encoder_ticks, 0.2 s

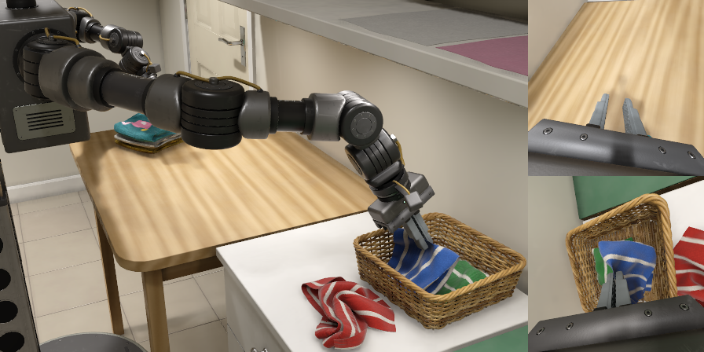R joints 82 62 -88 53 -55 -6 -15, 632 -691 118, 47 -18 -86, -88 -12 -45, 3. L joints 69 68 -86 134 -39 -15 53, 426 214 122, 33 -61 -72, -94 -13 -33, 26. Torso joints 730. Camera -36 -1467 691, 37 83 -40, 91 -42 -2
2985,2754,1050,2650,1427,1978,1878,3,2830,2818,1071,3577,1610,1881,2652,26,730

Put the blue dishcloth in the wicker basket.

2967,2703,1043,2570,1460,1997,1855,0,2830,2818,1071,3577,1610,1881,2652,26,730
